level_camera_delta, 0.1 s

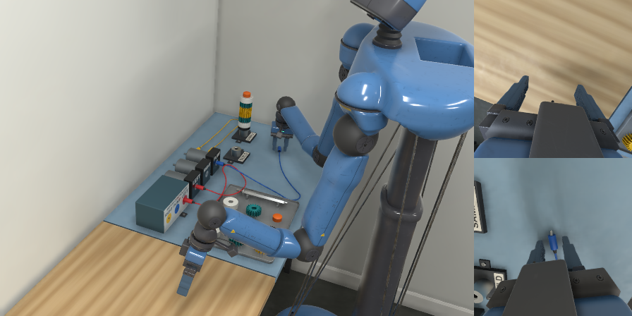R 266 1139 1993, 1 99 17, 100 0 -6, 38. L -64 1046 1067, -25 97 -7, 19 12 98, 94. Base. Camera 2012, 4 52 85, 100 -7 0

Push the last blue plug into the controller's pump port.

R500507500500500500500 L500500500 B500500500
